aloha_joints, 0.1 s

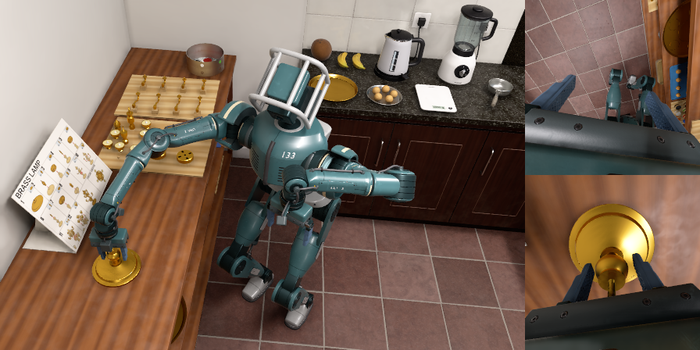R joints 100 23 -127 44 -59 76 160, 627 -284 64, 0 0 -100, -55 84 0, 61. L joints 147 47 -119 105 129 -97 50, 381 228 323, 0 0 -100, 0 -100 0, 110. Torso joints 304. Base. Camera 1208 657 1407, -62 -39 -68, -57 82 4
[2.565, 0.828, -2.072, 1.827, 2.246, -1.697, 0.874, 1.00, 1.747, 0.403, -2.215, 0.765, -1.025, 1.318, 2.798, 0.55, 0.304, 0.000, 0.000, 0.000]

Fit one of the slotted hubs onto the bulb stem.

[2.565, 0.828, -2.072, 1.827, 2.246, -1.697, 0.873, 1.00, 1.748, 0.403, -2.215, 0.764, -1.026, 1.318, 2.800, 0.61, 0.304, 0.000, 0.000, 0.000]
